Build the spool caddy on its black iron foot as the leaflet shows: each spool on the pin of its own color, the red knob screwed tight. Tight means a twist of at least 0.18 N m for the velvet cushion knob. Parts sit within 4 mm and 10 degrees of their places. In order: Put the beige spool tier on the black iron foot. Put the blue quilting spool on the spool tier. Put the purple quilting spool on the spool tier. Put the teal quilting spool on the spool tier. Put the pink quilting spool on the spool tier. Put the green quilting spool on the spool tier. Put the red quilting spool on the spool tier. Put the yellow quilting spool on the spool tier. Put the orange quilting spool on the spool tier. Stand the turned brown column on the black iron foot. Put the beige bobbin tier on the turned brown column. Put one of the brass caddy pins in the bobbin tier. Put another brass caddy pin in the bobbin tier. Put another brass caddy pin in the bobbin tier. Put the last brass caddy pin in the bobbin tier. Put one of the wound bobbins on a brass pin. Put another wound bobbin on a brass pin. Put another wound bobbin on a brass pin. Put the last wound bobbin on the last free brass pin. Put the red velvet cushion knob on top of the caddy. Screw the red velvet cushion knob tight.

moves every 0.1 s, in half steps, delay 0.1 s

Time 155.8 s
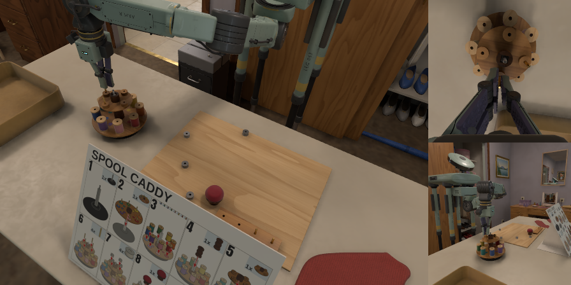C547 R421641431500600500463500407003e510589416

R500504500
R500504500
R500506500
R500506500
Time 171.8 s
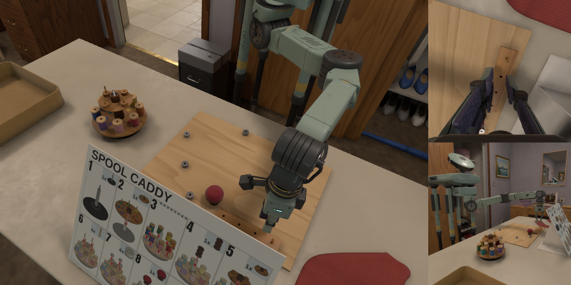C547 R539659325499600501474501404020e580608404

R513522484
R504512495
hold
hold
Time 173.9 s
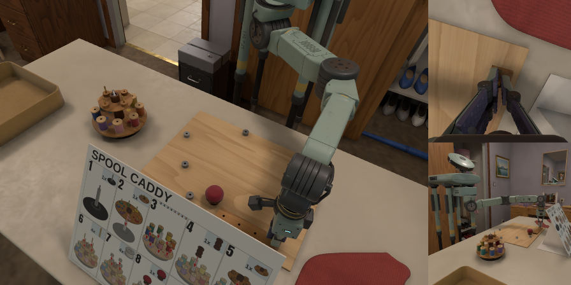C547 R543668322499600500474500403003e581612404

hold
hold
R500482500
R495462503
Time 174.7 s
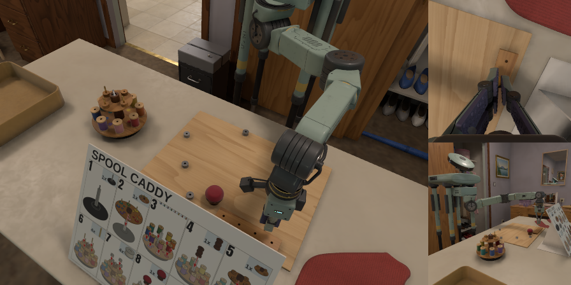C547 R534657331500600499474499403003e584606406

R430478574
R425480578501498502500
R425482580500498500500
R426484579
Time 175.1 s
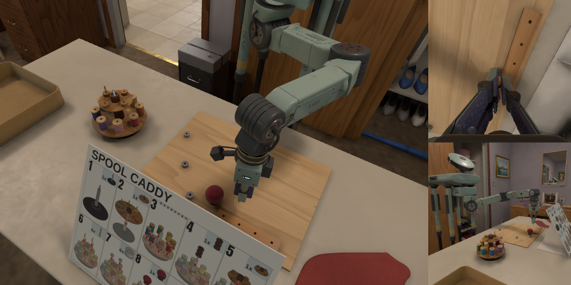C547 R518653347500600499476499403003e586602408

R425484578503498500500
R427482576
R426484579503498500500
R425484578
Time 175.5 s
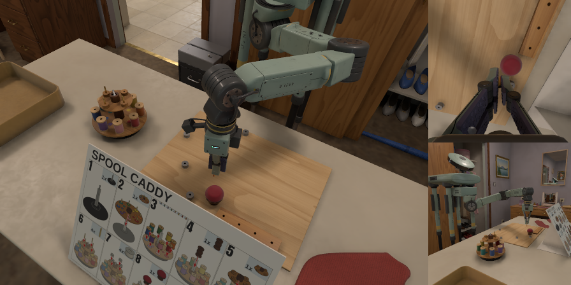C547 R502649364500600499477500403003e581598407

R425482578501498502500
R425482578
R426484579500498500500
R425482578500498500500
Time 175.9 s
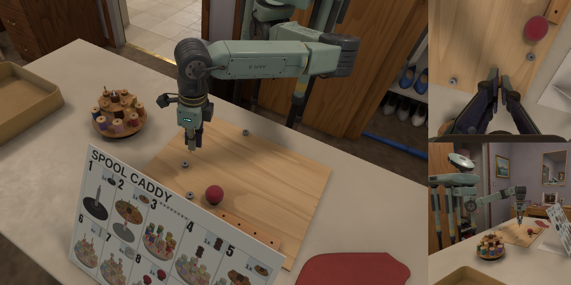C547 R486646381500600499478499402003e573594406

R425482578501498502500
R428484575501498502500
R427484576
R426484579502498499500
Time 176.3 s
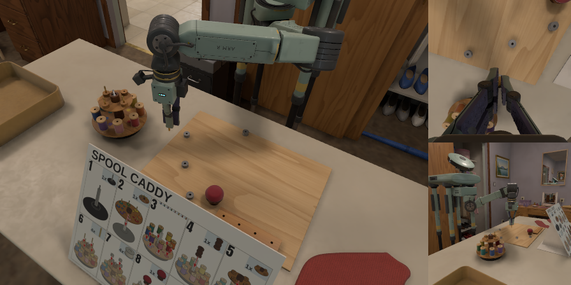C547 R470642397500600499480499402003e560590405

R428484575
R428484575501498502500
R427482576e422506501
R426482579501498502500e415518501
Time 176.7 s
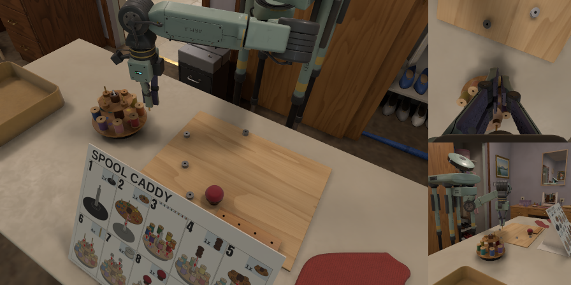C547 R455638414500600500481500402003e544588406

R425488578500498500500e414510510
R430492574
R439496566
R449502553
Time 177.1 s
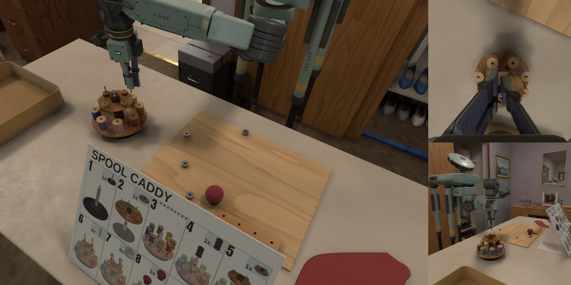C547 R439636429500600500482500402003e526588409

R467512533501498502500
R483516517
R495510506
R500504503
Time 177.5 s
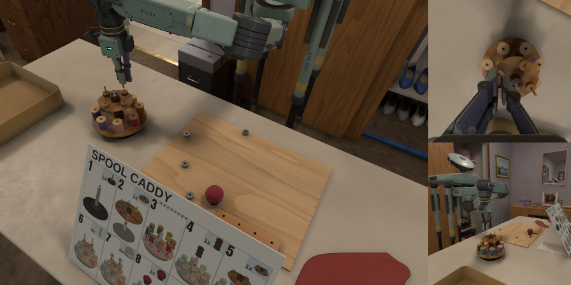C547 R435639434500600500483500401003e521589410

hold
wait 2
R500504500
R500508500
R499510498
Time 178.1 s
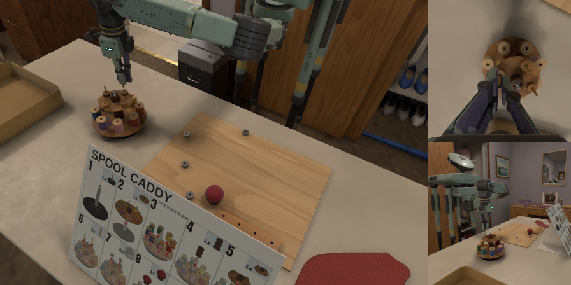C547 R435639434500600500483500401003e521589410

R499510498
R500508500
R500508500
R500506500
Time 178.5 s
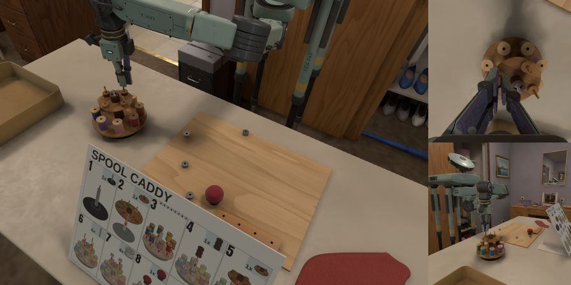C547 R435641434500600500483500401003e521590410

R500504500
R500504500
R500504500
R500504500
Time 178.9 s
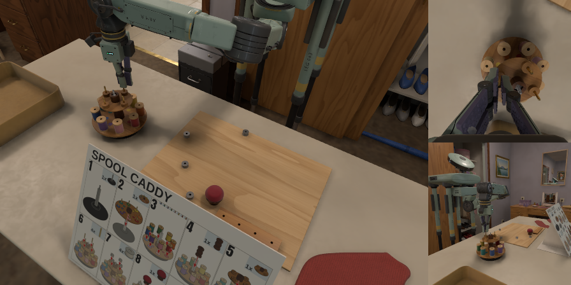C547 R435642434500600500483500401003e521590410

R500504500
R500506500
R500508500
R500508500
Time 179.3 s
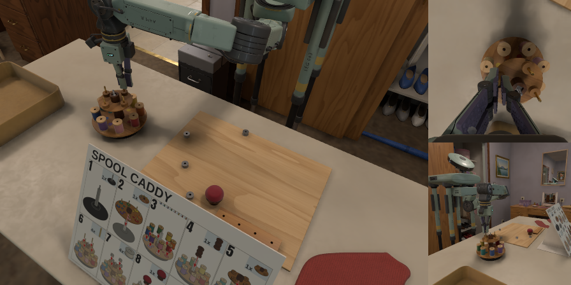C547 R435643434500600500483500401003e521591409

R500508500
hold
hold
hold
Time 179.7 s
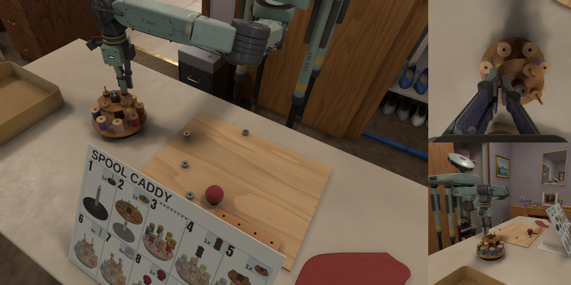C547 R434645434500600500483500401003e521591409

R500500500500500500510
hold
hold
hold
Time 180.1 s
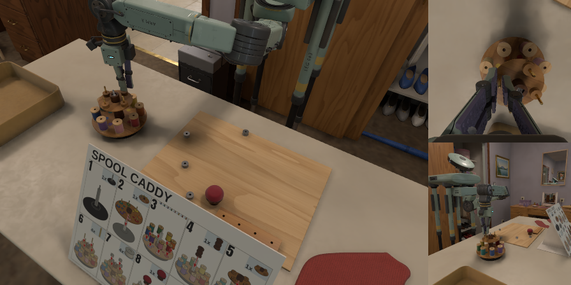C547 R435645434500600500483500401015e521591409

hold
hold
hold
hold
R504484499500498500500
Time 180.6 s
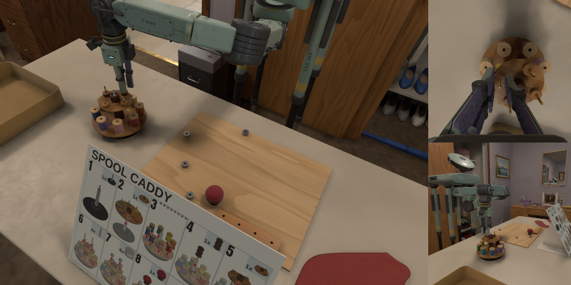C547 R434645434500600500483500401016e521591409

R511468495500496500518
R531464485500486500500
R553474475500478500500
R568500469500472500500
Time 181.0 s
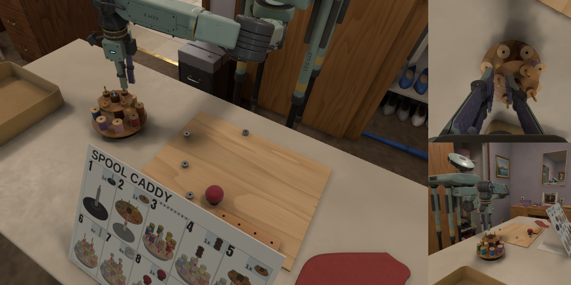C547 R439639432500600500490500400025e528588408

R573522468500468500500
R570536468500466500500e570532475
R567540470500466500500e568544474
R564542472502466499500e564532484
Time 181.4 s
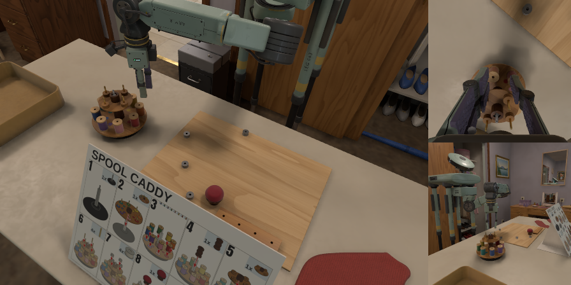C547 R456645425499600500517500401034e544593404

R565542471500464497500
R562544470502466499500
R564548469500466500500
R564550469500468500500
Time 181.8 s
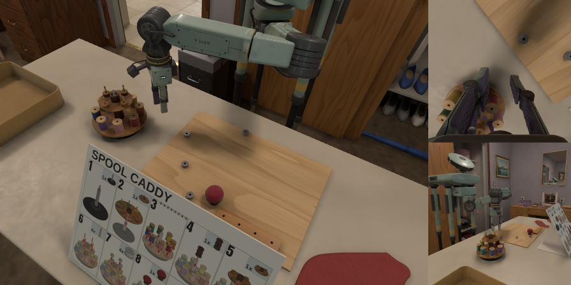C547 R468653419499600500539500408034e560596403

R564550472500470497500
R554548476502476499500
R541542481500482500500
R524534488
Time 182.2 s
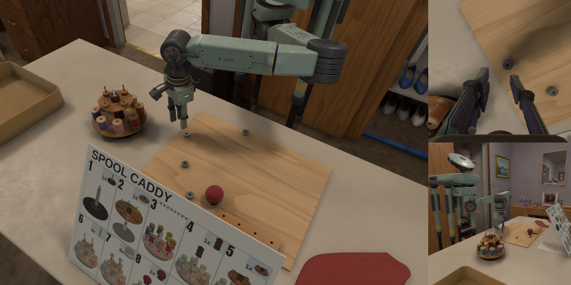C547 R481664413499600500557501418034e572600404

R514526495
R504514499500500500500
hold
hold
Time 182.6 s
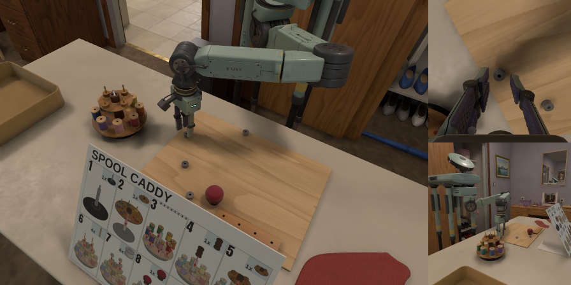C547 R483668413499600500559500419034e574601404

R500510500
R503522500
R501526502
R501522502
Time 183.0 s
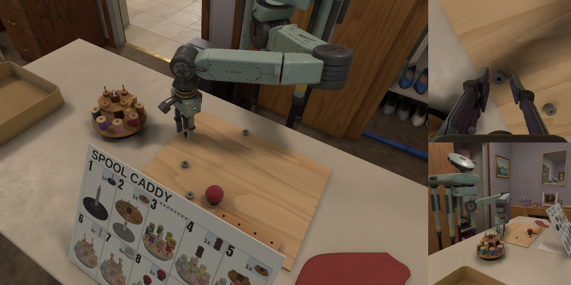C547 R484672413499600500559500419034e574603403

hold
R500504500
hold
R500500500499500498478
hold
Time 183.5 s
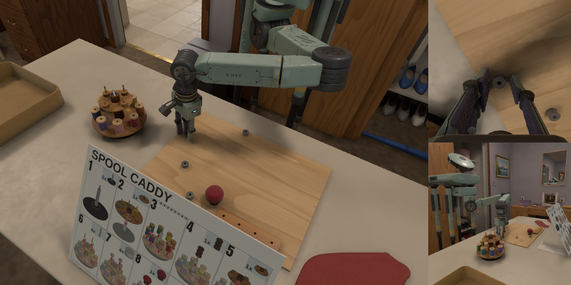C547 R484674413499600500559500419034e573603403

hold
hold
hold
hold
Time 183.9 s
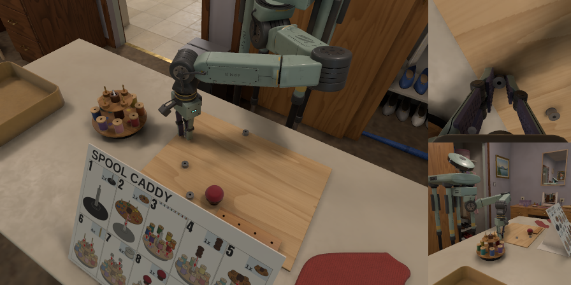C547 R484674413500600499559499419019e573603403

hold
R500500500500500500492
hold
hold
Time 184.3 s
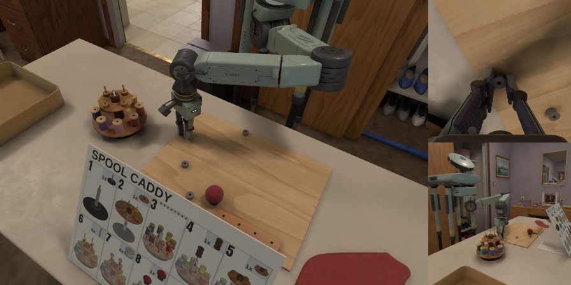C547 R484674413500600499559499419018e573603403

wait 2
R499480498
R496456498
R487430495500498500500
R473416490500496500500
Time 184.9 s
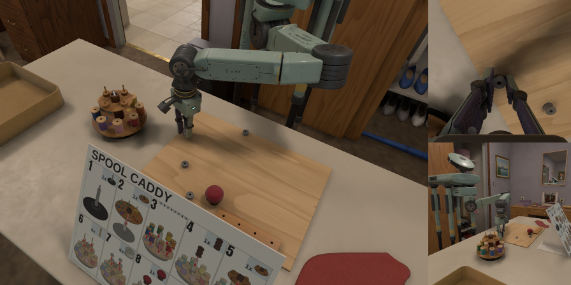C547 R483667412500600499559499419018e572599404

R451414483502496499500
R431426478500496500500
R415444474500496500500
R404458472500494500500
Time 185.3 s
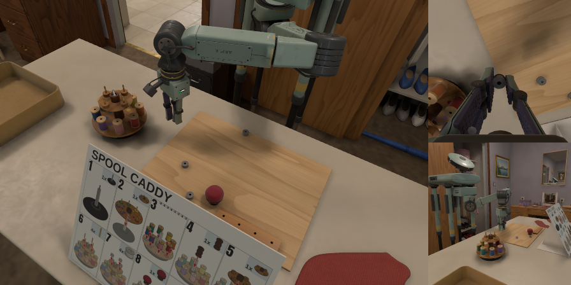C547 R471650408500600500562500421018e559592404

R400466483498494501500
R396466495498496501500
R399466510498496501500
R403468522498496501500
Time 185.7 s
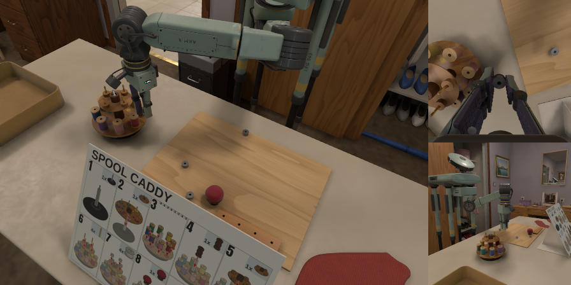C547 R450642406501600501564500423018e537590406

R403470537498496501500
R410474546498496501500
R420482547498496501500
R435494536498496501500
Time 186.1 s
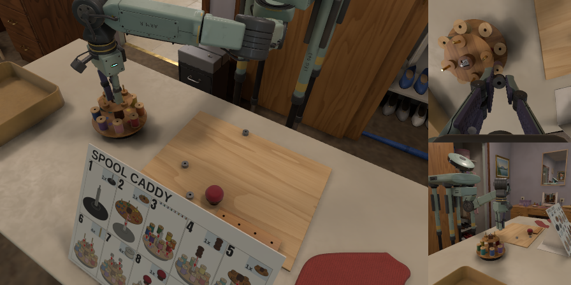C547 R430636414501600500567500425018e517588412

R457508523
R479518512
hold
R498504501
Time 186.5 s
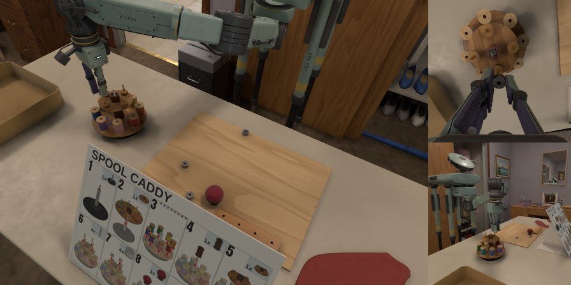C547 R422638418500600500568500426018e512589414

hold
hold
hold
R500504500
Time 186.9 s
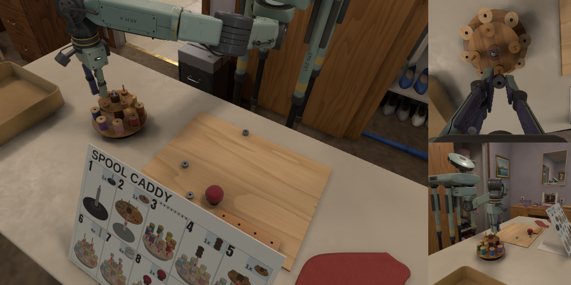C547 R422638418500600500568500426018e512589414

R500508500
R500510500
R500508500
R500508500
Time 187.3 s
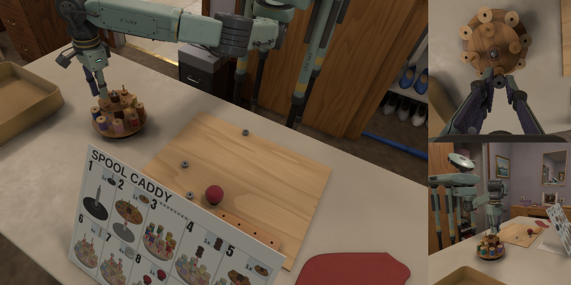C547 R422640418500600500568500426018e512590414

R500508500
R500506500
R500504500
R500504500
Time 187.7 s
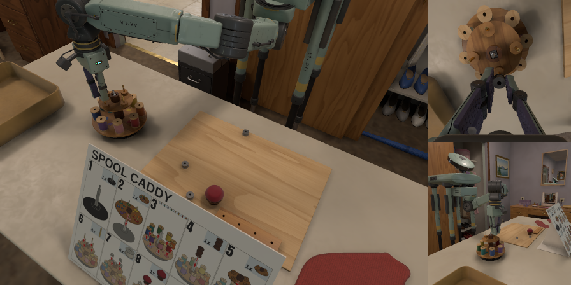C547 R422641418500600500568500426018e512591414

R500504500
R502504499
R502506499
R500508500
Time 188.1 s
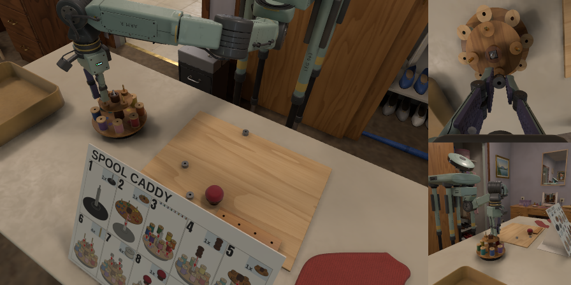C547 R422642418500600500568500426018e512591413

R500508500
R500508500
R500510500
R499510498
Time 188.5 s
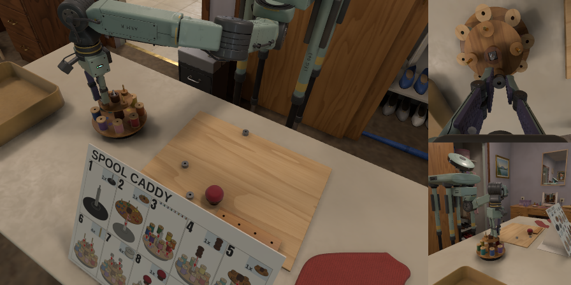C547 R422644418500600500568500426018e512592413

R499510498
R500510500
R500510500
R500510500
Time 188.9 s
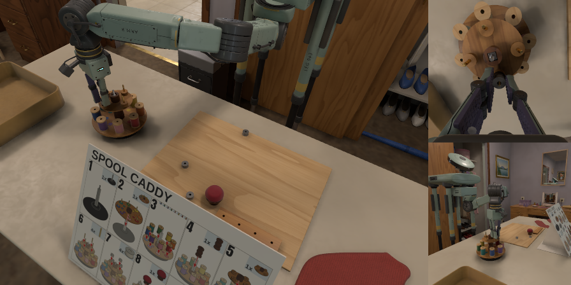C547 R422646418500600500568500426018e512593413

R500508500
R500506500
hold
hold
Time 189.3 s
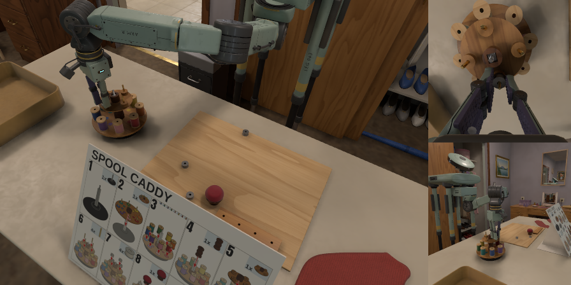C547 R422647418500600500568500426018e512593413

R500500500498500501510
hold
hold
hold
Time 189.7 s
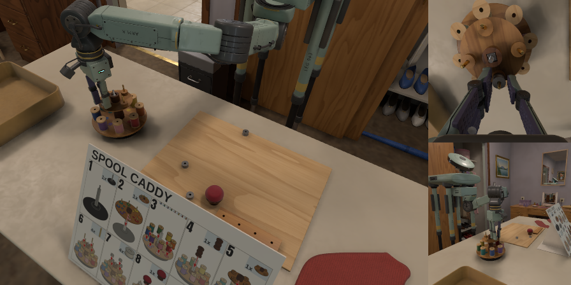C547 R422647418500600499568500426028e512593412

hold
hold
R502482499
R505464494500500500506
R520452476
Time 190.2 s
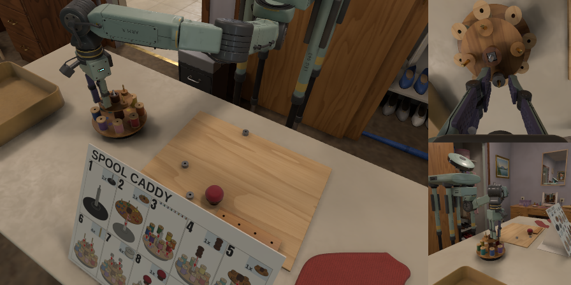C547 R423643417499600499568500426028e513591413

R536458455
R550482435
R558510427
R563530423e563524468
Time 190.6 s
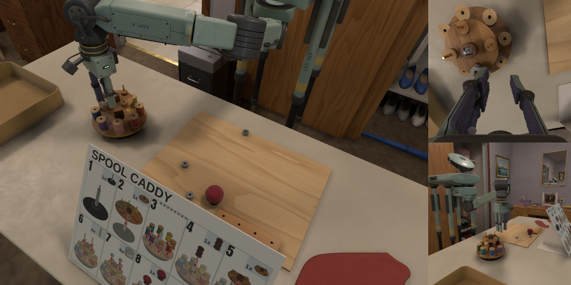C547 R433639405499600499568500427034e523590409

R565536432502502499500e562526470
R569540439
R574540445
R581540452
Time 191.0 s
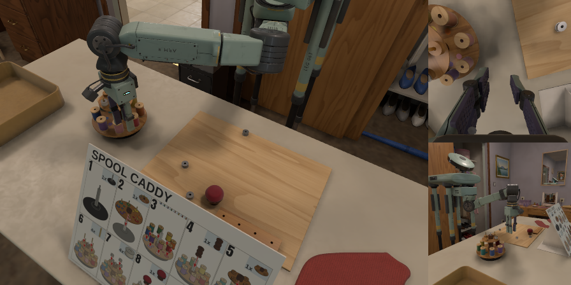C547 R450649390500600500567500426034e537595404

R585540462
R590540471
R591538477500500500500
R591540482
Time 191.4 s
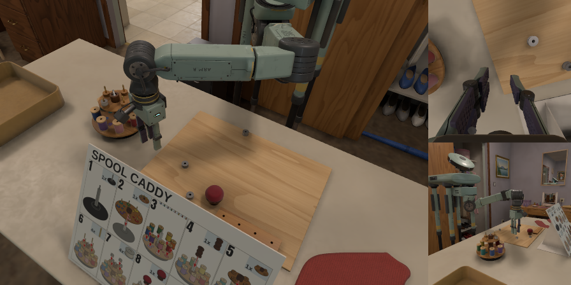C547 R467656385499600499567500426034e556598402

R586542486
R571540489
R555538491
R534532496
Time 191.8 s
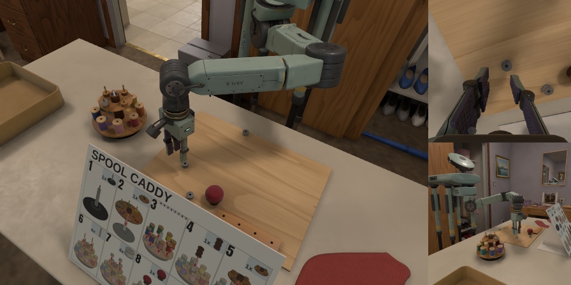C547 R482665382499600499567500426034e571602403

R516526498
R504514499
hold
hold
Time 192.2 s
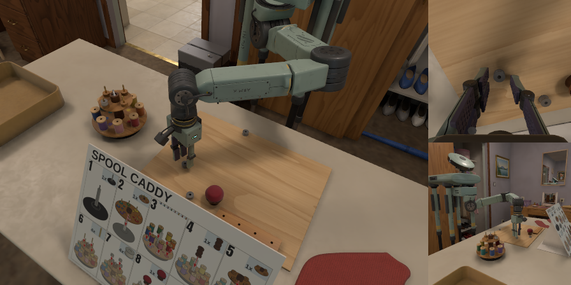C547 R484668382499600500567500426034e573603403

R500512500
R500524500
R500526500
R500520500
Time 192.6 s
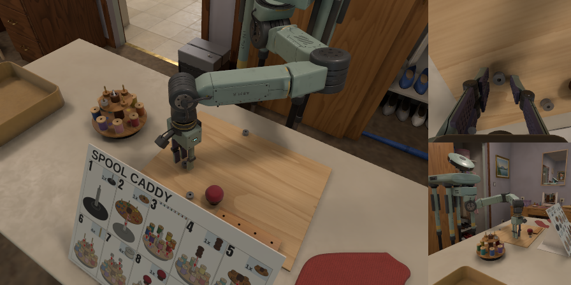C547 R484672382500600500567500426034e573605403

R500512500
hold
hold
R500500500500500500478
hold
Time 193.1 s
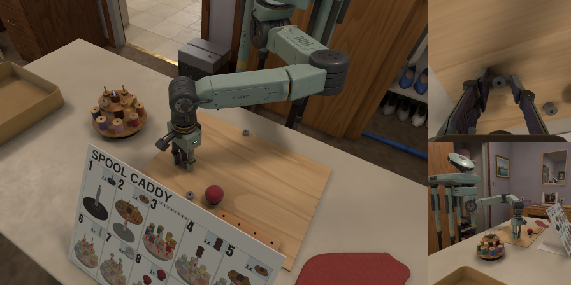C547 R484674382500600500567500426034e573606402

hold
hold
hold
hold
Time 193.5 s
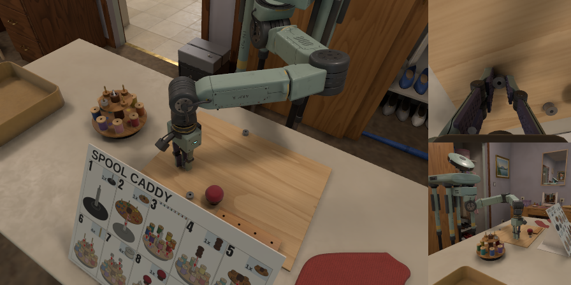C547 R484674382500600500567500426019e573606402

hold
R500500500500500500492
hold
hold
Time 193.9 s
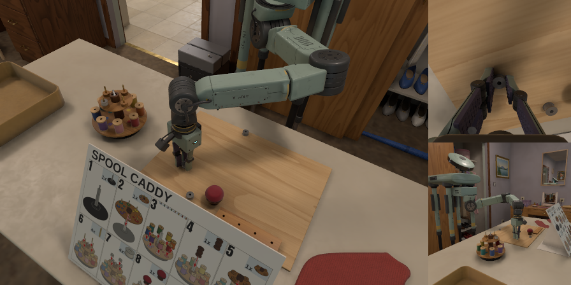C547 R484674382500600500567500426018e573606402

hold
hold
R498480501500502500500
R498458504
R492436513500506500500
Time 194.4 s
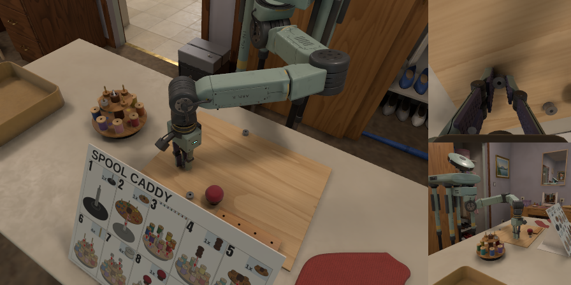C547 R484671382500600500567500425018e572604403

R484422526500510500500
R471422542500512500500
R461430559502514499500
R455448571502514499500
